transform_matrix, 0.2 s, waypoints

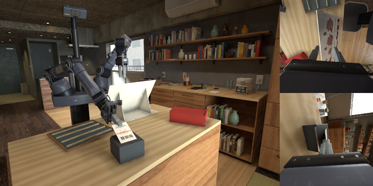R 810 8 918, 91 11 -41, 41 0 91, 0. L 462 201 1118, 0 1 -100, -100 0 0, 50. Base. Camera 1463 -274 1206, -84 51 -19, 53 85 -2
right matrix: -0.097 0.407 0.908 0.810 0.994 -0.001 0.106 0.008 0.044 0.913 -0.405 0.918; gripper: 0.000
left matrix: 0.002 -1.000 0.000 0.462 -1.000 -0.002 0.013 0.201 -0.013 0.000 -1.000 1.118; gripper: 0.050
base: 0.000 0.000 0.000

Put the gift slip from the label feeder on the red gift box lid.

right matrix: -0.098 0.380 0.920 0.809 0.994 -0.001 0.106 0.008 0.041 0.925 -0.377 0.941
